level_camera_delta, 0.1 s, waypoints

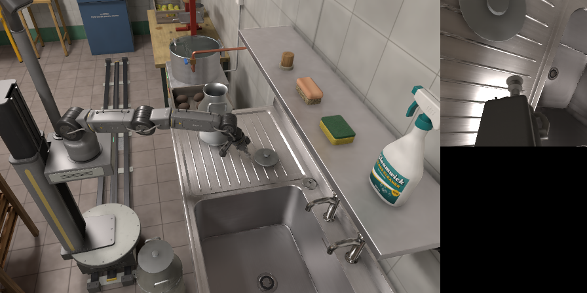R 143 1004 1016, 48 88 -2, 64 -37 -67, 40. Camera 1992, 1 68 73, 100 -2 0

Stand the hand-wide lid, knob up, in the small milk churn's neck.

R511505502490486495500
